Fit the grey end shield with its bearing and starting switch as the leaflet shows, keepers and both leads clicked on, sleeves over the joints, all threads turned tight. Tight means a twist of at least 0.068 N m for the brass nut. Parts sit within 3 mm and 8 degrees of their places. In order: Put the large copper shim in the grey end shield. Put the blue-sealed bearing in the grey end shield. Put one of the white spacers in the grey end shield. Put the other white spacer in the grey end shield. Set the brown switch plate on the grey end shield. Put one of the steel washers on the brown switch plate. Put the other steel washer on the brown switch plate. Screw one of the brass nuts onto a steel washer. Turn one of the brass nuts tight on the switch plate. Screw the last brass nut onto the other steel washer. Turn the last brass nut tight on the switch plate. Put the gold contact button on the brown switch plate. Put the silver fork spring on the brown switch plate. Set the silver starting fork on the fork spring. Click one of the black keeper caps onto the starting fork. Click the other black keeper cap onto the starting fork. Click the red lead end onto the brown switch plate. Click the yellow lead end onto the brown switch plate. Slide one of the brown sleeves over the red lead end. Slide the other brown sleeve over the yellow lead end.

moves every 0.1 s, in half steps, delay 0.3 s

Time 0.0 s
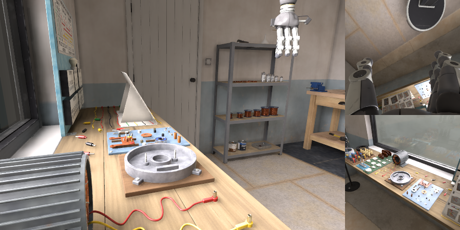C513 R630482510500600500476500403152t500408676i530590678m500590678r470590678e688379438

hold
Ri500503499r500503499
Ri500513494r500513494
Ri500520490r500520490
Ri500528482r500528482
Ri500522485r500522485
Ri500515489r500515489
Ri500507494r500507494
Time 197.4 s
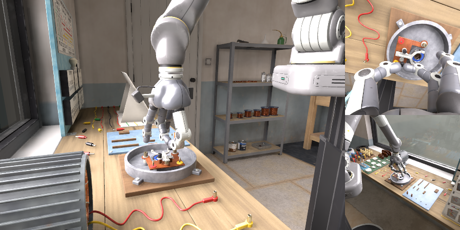C513 R499550384500600500451500587003t500485658i530594676m500512660r470594676e557401390

hold
R500506500
R502514499
R502516499
R500512500499500498500
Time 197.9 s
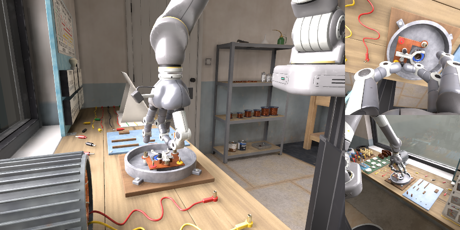C513 R499550384500600500451500587003t500485658i530594676m500512660r470594676e556402390

R498512501
R500514500499502498500
R500514500
R500512500500500500500
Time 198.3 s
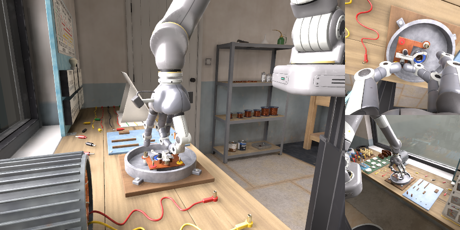C513 R499554384501600500451501587003t500485658i530594676m500512660r470594676e554404390

hold
hold
R500506500
R500500500
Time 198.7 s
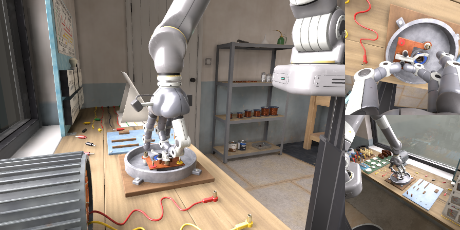C513 R499555384502600499452501588003t500485658i530594676m500512659r470594676e553405390

R500498500
R500494500
hold
hold
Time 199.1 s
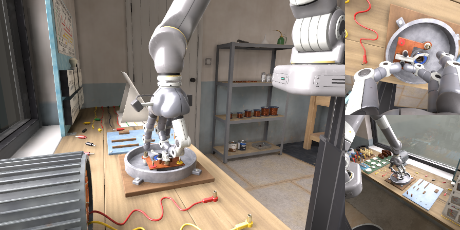C513 R499555384502600499452501588003t500485658i530594676m500512660r470594676e554405390

hold
Rt500507496
Rt500503498m500495497
Rt500499500m500499500
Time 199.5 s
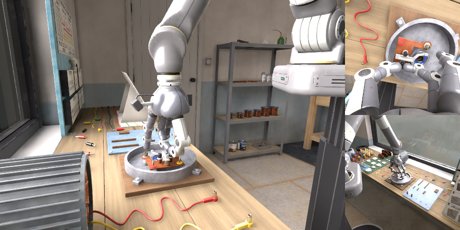C513 R499555384502600500452501588003t500486658i530594676m500512660r470594676e554404390

Rt500498500m500502500
Rt500497500m500503500
Rt500496500m500504500
Rt500498500i500514493r500514493
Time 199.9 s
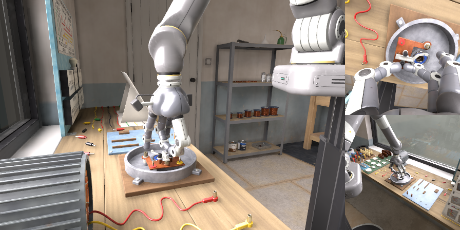C513 R499555384502600500452501588003t500485658i530594676m500512661r470594676e554404390

Ri500517491r500517491
Ri500521488r500521488
R503492498i500515490r500517488
R507480493500498500500i500512491m500500499r500513490
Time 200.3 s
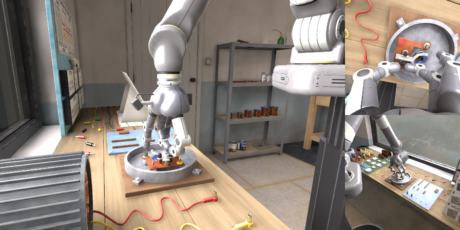C513 R499554384502600500452501588010t500482658i530604671m500516661r470605671e554404390

R522476478500482500500i500509493r500506495
R544480454500456500500r500503497
R557486438500434500500r500505496
R559490434501420502500i500501499
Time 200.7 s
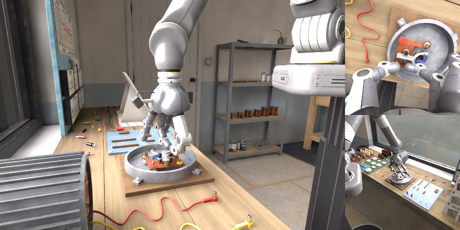C513 R501551382502600499447501585010t500482658i530621660m500516660r470620661e557401390

R560494436501412502500
R559498437500412500500
R551516444499414498500
R542542455499420498500
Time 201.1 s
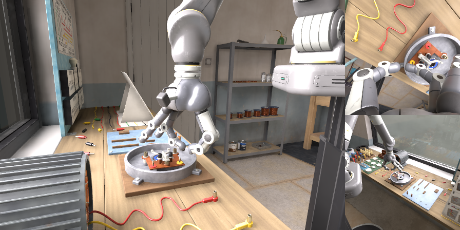C513 R512549369500600501413500548010t500482658i530624657m500516660r470624658e564397389

R526554471500438500500
R511550488498460501500
R503536498497478499500
R501520502
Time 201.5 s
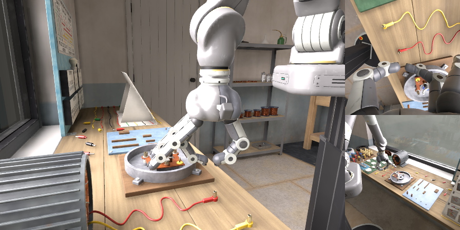C513 R523555358500600501401500486010t500482658i530625657m500516660r470624657e562400385

R501508502
R500504500
R500500500500500500500
hold
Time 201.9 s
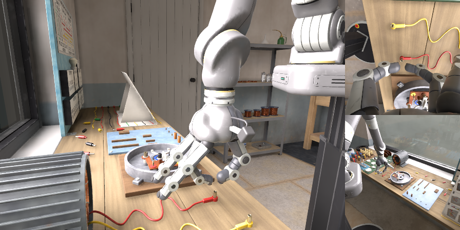C513 R524562357500600500404500472010t500482658i530625657m500516660r470624657e558404384

hold
R501514502500494500500
R501526502500490500500
R501526502500494500500
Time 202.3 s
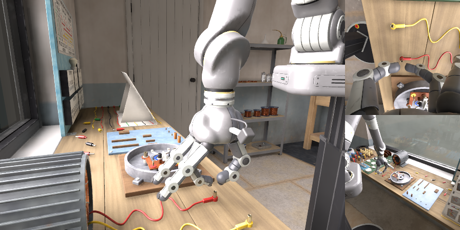C513 R524562357500600500404500472010t500482658i530625657m500516660r470624657e558404384

R500518500
R500510500
hold
hold
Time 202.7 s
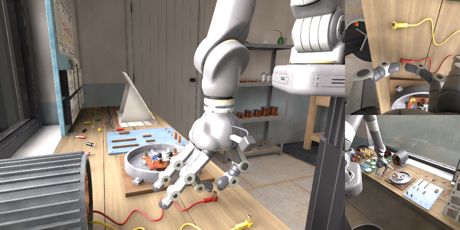C513 R524567357500600500405500467010t500482658i530625657m500516660r470624657e555408383

hold
Rt500505499m500496500
Rm500495500
hold
Rt500504500m500495500
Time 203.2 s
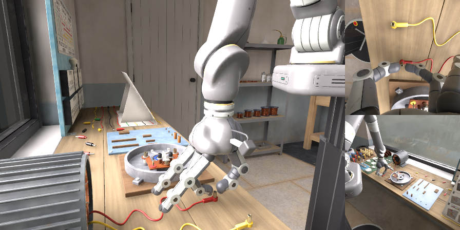C513 R524567357500600500405500468010t500482658i530625657m500516660r470624657e555408382

Rt500503500m500495500
Rt500499500m500499500
Rt500501498i500498502m500497497r500498502
Rt500503497i500493506m500494496r500494505
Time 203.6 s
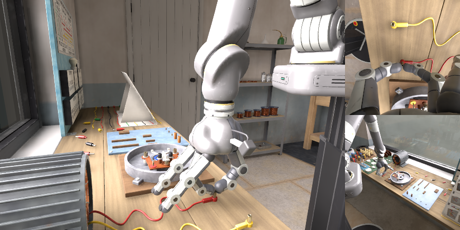C513 R524567357500600500405500468001t500487658i530625657m500511660r470624657e555408383

Rt500504497m500493496r500493506
Ri500492506r500492506
Ri500492506r500492506
R500498500i500492506r500492506
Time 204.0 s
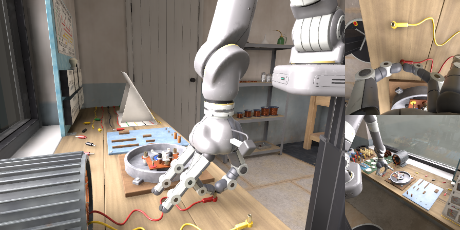C513 R524567357500600500405500468001t500486658i530621660m500510660r470621660e555408383

R500492500500498500500i500492505r500492505
R498480501500496500500i500492505r500492505
R492468506500490500500i500492505r500492505
R471466517500468500500i500492505r500492505
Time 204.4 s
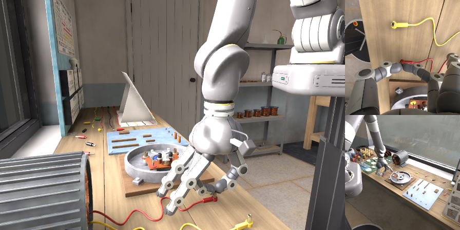C513 R524567357500600500405500467001t500486658i530612667m500510660r470612667e555407383

R451470528500446500500i500492504r500492504
R443476531500434500500
R445480529500430500500e473500549
R450482526500430500500i500496502r500496501e473504547
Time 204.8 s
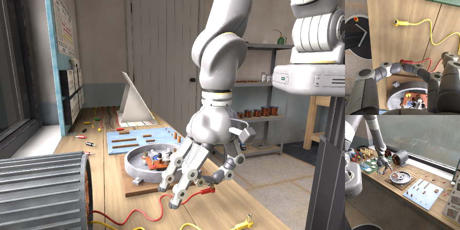C513 R519560360500600500413500451001t500486658i530602673m500510660r470602673e554404390

R453484527500430500500e475506548
R451486528500428500500
R451484528502428499500
R447482528500430500500
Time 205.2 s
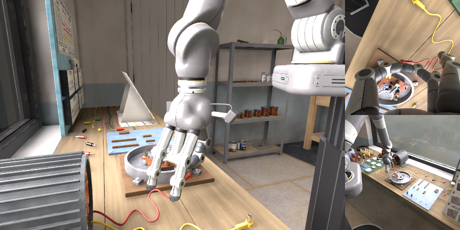C513 R508556366500600500451500413001t500486658i530597675m500510660r470596675e548404402

R444482528500434500500
R450484529500446500500
R460488522500462500500
R473492513500480500500
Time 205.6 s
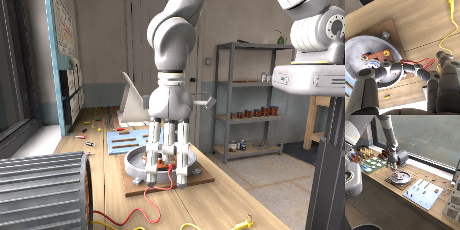C513 R494552373500600500510500401001t500486658i530595677m500510660r470594676e543406413

R486494507
R495498503
R498500501501500502500
R500500500
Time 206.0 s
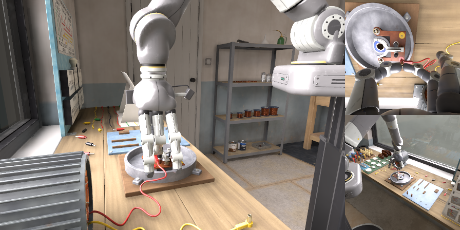C513 R488550376500600500528500404001t500486658i530595677m500510660r470594676e541408418

hold
hold
hold
R502506499
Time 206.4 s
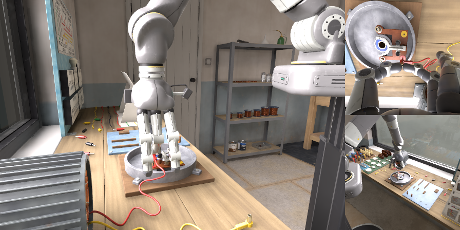C513 R488550377500600501528501404001t500486658i530595677m500510660r470594676e541408417

R503512498
R502516499498500501500
R500514500
R501512502498500504500
R501512502497500507500
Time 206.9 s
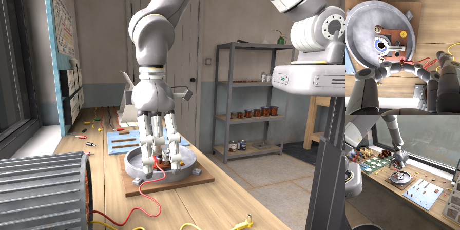C513 R488551376500600501528501404001t500486658i530595677m500510660r470594676e540409417

R503516501497500507500
R501520502
R500518500
R501520502
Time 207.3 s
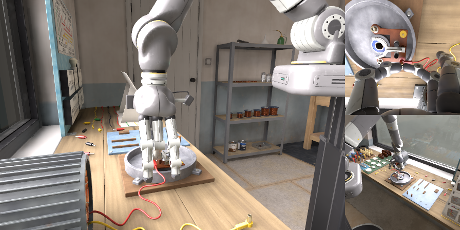C513 R488554376496600499528500404001t500486657i530595677m500510660r470594676e540409416

hold
hold
R503506501
R503500501
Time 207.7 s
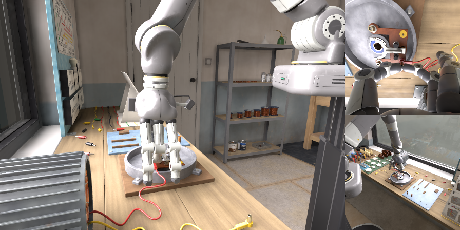C513 R488556376495600498528500404001t500486657i530595677m500510658r470594676e539410416

R503496501
R501494502
hold
hold
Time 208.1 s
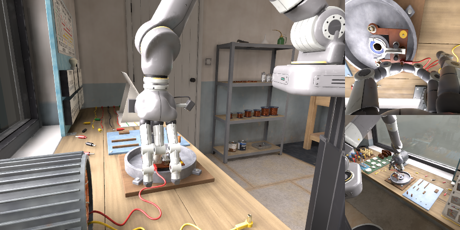C513 R488556376495600498528500404001t500486658i530595677m500510660r470594676e539410416

hold
Rt500503499m500496498
Rt500500499m500499500
Rt500498500m500502500
Rt500497500m500503500
Rt500496500m500504499
Rt500498500i500514493m500504500r500513494
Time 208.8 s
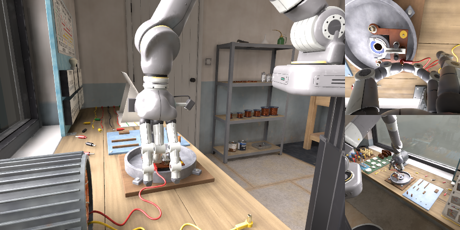C513 R488555376495600498528500404001t500486657i530595677m500510660r470594676e540409416

Ri500519490r500520489
Ri500518489r500517490
R503490498500502500500i500512491r500516489
R507472496500506500500i500509493r500512491
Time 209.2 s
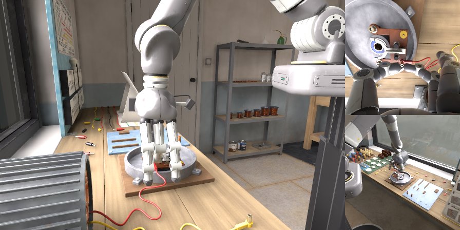C513 R488555376495600498528500404008t500483658i530601674m500514660r470601673e540409416

R526472478500520500500i500510492r500509493
R558492454500542500500i500508494r500506495
R579512435501562497500
R583518433501576497500i500502498
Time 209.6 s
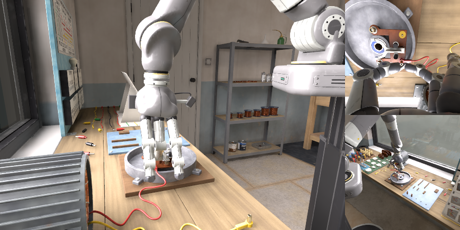C513 R489552375495600498524500403009t500483657i530618663m500515660r470620661e543406415

R582520436501582497500
R584520434499586496500i500502498
R583522433498588497500i500504497
R586522431498586497500
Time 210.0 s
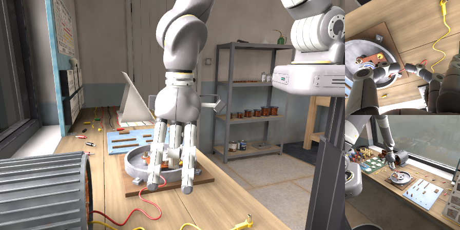C513 R506554362496600501474500403009t500483657i530623659m500515660r470624657e551403398

R587522432498580497500i500502498
R573518444499560498500
R556514458500538500500
R534508475498518501500
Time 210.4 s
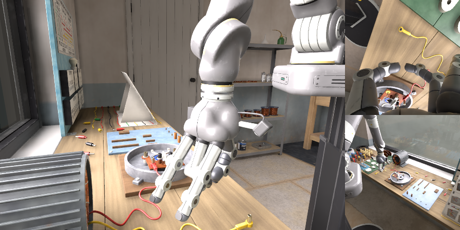C513 R525559346500600501420500440009t500483657i530625657m500515660r470624657e561404380

R517504489
R507500496499500498500
R501500497
hold
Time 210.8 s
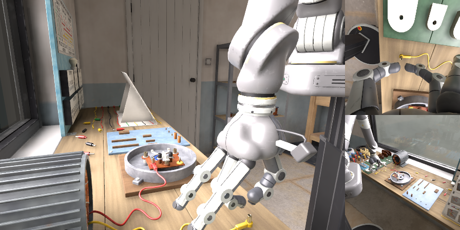C513 R536562339499600501407500463009t500483657i530625657m500515660r470624657e566405374

hold
R500512500500498500500
R501524497500496500500
R501526497
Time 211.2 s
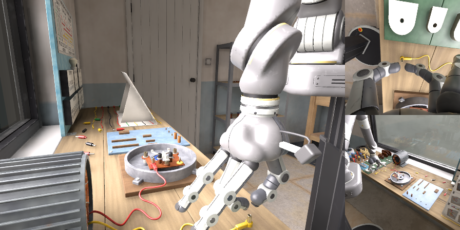C513 R536562338500600500407500463009t500483657i530625657m500515660r470624657e566406374

R500518500
R501510502
hold
hold
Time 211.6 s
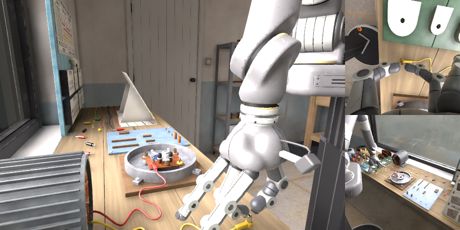C513 R536566337500600501408501461009t500483657i530625657m500515660r470624657e564409371

hold
Rt500504500m500496500
Rt500505500m500495500
Rm500495500
Rt500504500m500495500
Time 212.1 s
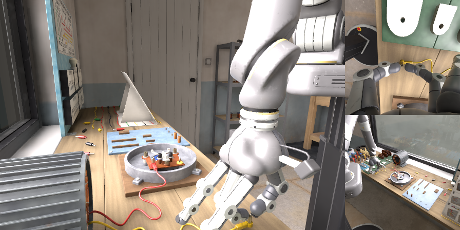C513 R536567338500600500408500461008t500483657i530625657m500515660r470624657e564409371

Rt500501500m500499500
Rt500500499i500499501m500497498r500499501
R500500500t500502498i500494505m500494496r500494505
R500498500t500503497i500493506m500492495r500493506
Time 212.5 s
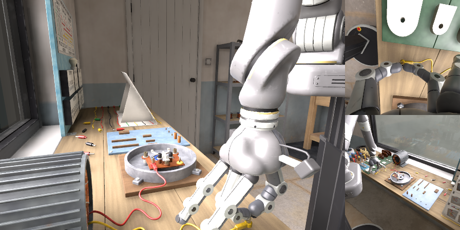C513 R536567338500600500408500461001t500487658i530625657m500511661r470624657e564409371

R498494501i500493506m500493496r500492506
R496484508498498501500t500505497i500492506m500492496r500492506
R488476518500490500500i500492506r500492506
R472472541500470500500i500492506r500492505
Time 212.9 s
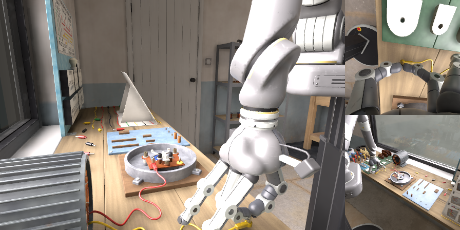C513 R536566338500600500408500461001t500486658i530618663m500510660r470617663e564409372

R457474562500452500500i500492505r500492505
R453476570500438500500i500492505r500492505
R454478567502430499500r500492505
R455480562502428499500i500493504r500492505
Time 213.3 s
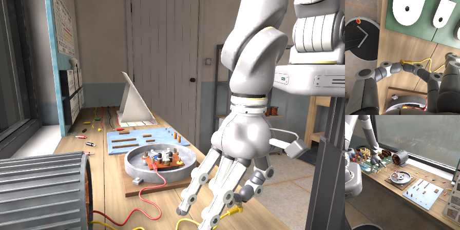C513 R529560348500600500422500437001t500486658i530608670m500510660r470607670e560404381

R458482559500430500500r500493504
R459482561500430500500
R457480562502428499500
R454478564502430499500i500498501
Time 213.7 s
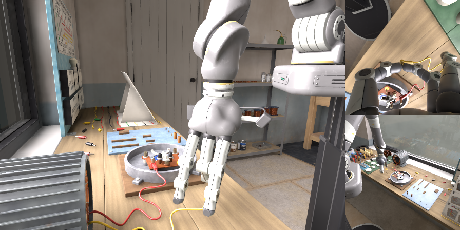C513 R520556360500600500461500408001t500486658i530601674m500510660r470599675e553401397

R451480567500434500500
R458482559500450500500
R470486544500468500500
R482490527500484500500
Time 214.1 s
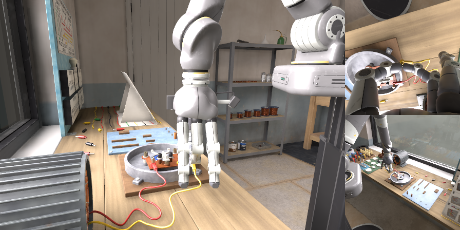C513 R510552374500600500514500401001t500486658i530599675m500510660r470597676e549400414

R490496514
R494498506
hold
hold
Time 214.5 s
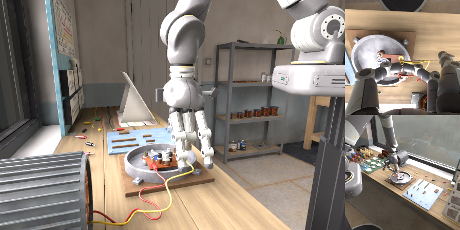C513 R505550381500600500529500404001t500486658i530599675m500510660r470597676e548400421

hold
hold
R502508499
R503514501
R500516500
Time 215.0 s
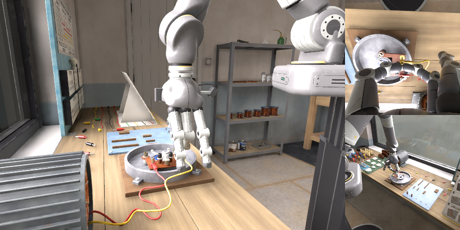C513 R505550382500600500529500404001t500486658i530599675m500510660r470597676e548400421

R500514500499498503500
R501514502
R503514501498500504500
R501516502
